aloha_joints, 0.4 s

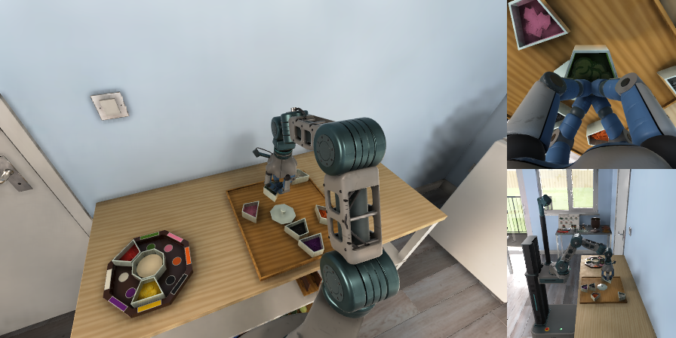R joints 56 -53 23 96 1 61 87, 556 -162 111, 0 -1 -100, -1 -100 1, 2, tips 0 -11 155, 11 0 156, 0 10 157, -10 0 156. Torso joints 543. Base. Camera 19 134 724, 71 -26 -65, -34 -94 0
[0.980, -0.931, 0.403, 1.679, 0.019, 1.056, 1.510, 0.01, 0.000, -0.011, 0.155, 0.011, 0.000, 0.156, 0.000, 0.010, 0.157, -0.010, 0.000, 0.156, 0.543, 0.000, 0.000, 0.000]

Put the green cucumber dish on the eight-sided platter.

[0.867, -1.067, 0.395, 1.690, 0.011, 1.059, 1.158, 0.00, 0.000, 0.015, 0.137, -0.029, 0.000, 0.121, 0.000, -0.031, 0.121, 0.030, 0.000, 0.121, 0.542, 0.000, 0.000, 0.000]
